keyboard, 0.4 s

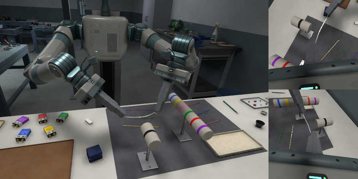R -28 348 484, 77 62 -12, -15 0 -99, 0. L 116 349 530, -29 88 -36, -76 1 65, 0. Camera 1314, 2 46 89, 100 -5 0

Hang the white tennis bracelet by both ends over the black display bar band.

R> d13 r33 s47 e1 L> d16 r33 s50 k7 q4 j5
